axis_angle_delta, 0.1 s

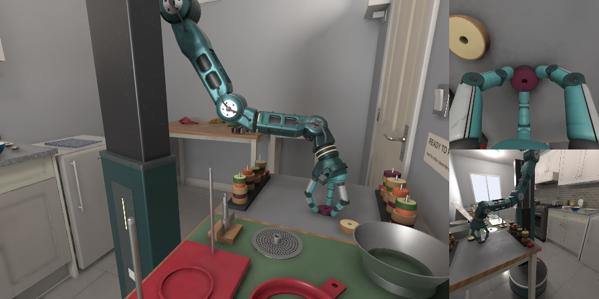R 229 -441 878, 0 0 -100, 41 91 0, 40, tips 0 -27 152, 25 15 153, -25 14 152. Base. Camera -469 -625 1231, 75 62 -25, 64 -77 -2

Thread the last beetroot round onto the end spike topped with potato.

position: 0.2 0.3 1.6; rotation: 0.02 0.00 1.00 0.2; gripper: 2.4; thumb: 0.0 2.2 -1.0; index: -2.9 -1.7 -1.7; middle: 2.8 -1.6 -1.6
base: 0.0 0.0 0.0
